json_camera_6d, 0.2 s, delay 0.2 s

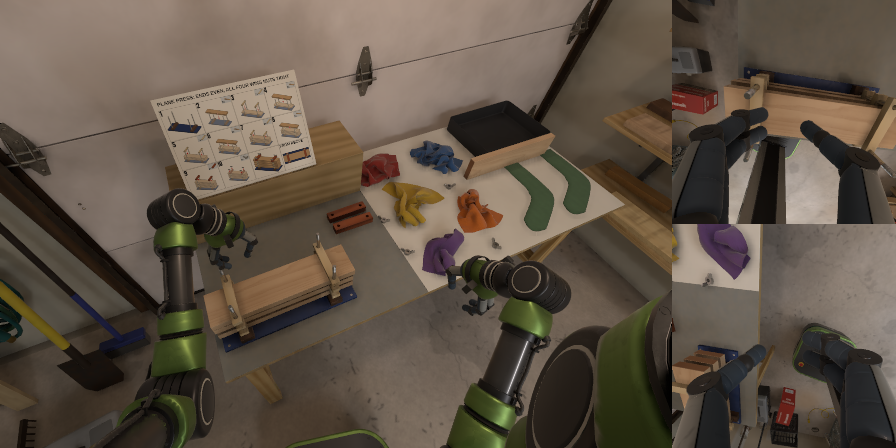R 299 168 785, -3 49 87, 58 72 -39, 40, tips 0 -29 146, 12 28 147, -12 28 147. L -253 85 840, 0 61 79, 89 -36 28, 35, tips 0 27 145, 12 -26 147, -12 -26 146. Base. Camera 977, 0 -61 -79
{"right": {"position": [0.299, 0.168, 0.785], "rotation": [0.816, -0.491, 0.305, 0.578, 0.718, -0.389], "gripper": 0.040, "thumb": [0.000, -0.029, 0.146], "index": [0.012, 0.028, 0.147], "middle": [-0.012, 0.028, 0.147]}, "left": {"position": [-0.253, 0.085, 0.840], "rotation": [-0.458, -0.707, 0.539, 0.889, -0.363, 0.279], "gripper": 0.035, "thumb": [0.000, 0.027, 0.145], "index": [0.012, -0.026, 0.147], "middle": [-0.012, -0.026, 0.146]}, "base": [0.000, 0.000, 0.000]}

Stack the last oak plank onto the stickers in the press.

{"right": {"position": [0.300, 0.168, 0.786], "rotation": [0.816, -0.490, 0.307, 0.578, 0.718, -0.389], "gripper": 0.040, "thumb": [0.000, -0.029, 0.146], "index": [0.012, 0.028, 0.147], "middle": [-0.012, 0.028, 0.147]}, "left": {"position": [-0.253, 0.084, 0.840], "rotation": [-0.458, -0.706, 0.539, 0.889, -0.363, 0.280], "gripper": 0.036, "thumb": [0.000, 0.027, 0.145], "index": [0.012, -0.026, 0.147], "middle": [-0.012, -0.026, 0.147]}, "base": [0.048, -0.100, 0.041]}
